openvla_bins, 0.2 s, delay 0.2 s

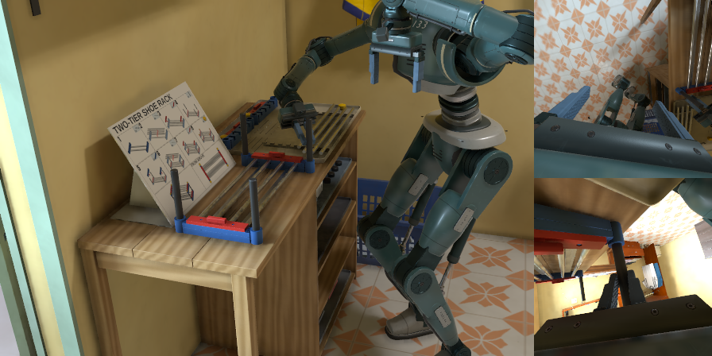R 122 -113 1857, 30 79 -54, 95 -18 27, 18. L 306 -228 1485, 6 90 42, -70 -27 67, 110. Base. Camera 784, -5 -91 -42

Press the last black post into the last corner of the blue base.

129 131 129 126 128 127 75 128 128 128 128 128 128 255 128 128 128
